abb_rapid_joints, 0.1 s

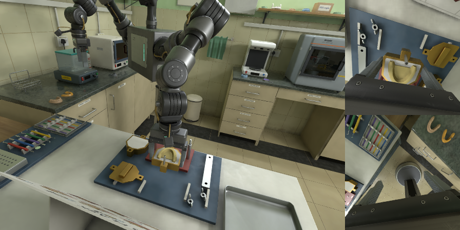R joints 145 -9 -130 99 -31 46 -157, 457 21 286, 0 0 -100, 0 -100 0, 110. L joints -23 122 -24 96 -37 24 -31, 349 679 104, 1 1 -100, 65 -76 -1, 96. Torso joints 737. Base. Camera 626 1047 526, -54 -70 -48, -82 57 9
T_ROB_R: MoveAbsJ [144.7,-9.2,-130.5,98.8,-31.0,46.4,-156.7], vmax, fine, tool0;
T_ROB_R: g_MoveTo 110.0;
T_ROB_L: MoveAbsJ [-23.0,122.3,-24.1,95.8,-37.2,24.0,-31.3], vmax, fine, tool0;
T_ROB_L: g_MoveTo 95.7;
Set_torso [737.1];
Set_base [0.0,0.0,0.0];

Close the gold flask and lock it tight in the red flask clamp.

T_ROB_R: MoveAbsJ [144.7,-9.1,-130.5,98.9,-31.0,46.3,-156.7], vmax, fine, tool0;
T_ROB_L: MoveAbsJ [-9.8,126.7,-32.4,109.3,-38.5,21.4,-29.3], vmax, fine, tool0;
T_ROB_L: g_MoveTo 85.7;
Set_base [-0.3,0.0,0.0];
